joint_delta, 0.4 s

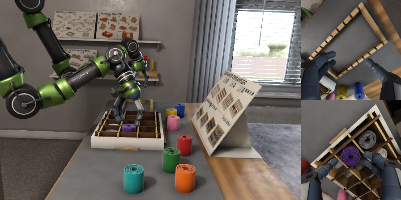R joints -28 15 104 -34 -97 -128, 539 -45 102, -1 1 -100, -82 57 2, 61, tips 0 -40 145, 12 38 147, -12 39 147. L joints 24 19 105 -12 -85 -164, 557 455 136, 0 0 -100, 73 68 0, 72, tips 0 45 146, 12 -44 147, -12 -44 147. Torso joints 602. Base. Camera 607 -985 415, 1 97 -24, 100 0 4

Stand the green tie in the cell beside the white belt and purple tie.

R476458601561425424564t500465500i500532500m500535499 L500500501500500500501t500500500i500500500m500500500 B500500500
